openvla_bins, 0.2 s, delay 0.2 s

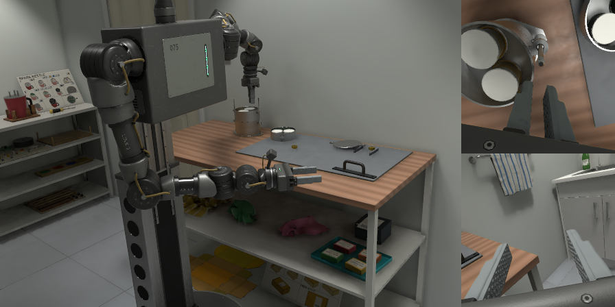R 257 64 1354, 100 -7 -1, 2 32 -95, 64. L 105 -260 2194, 6 94 32, 31 29 -91, 14. Base. Camera 1438, -7 -95 -32

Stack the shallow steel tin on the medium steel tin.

128 128 128 128 128 128 148 150 156 110 131 181 146 32 128 128 128
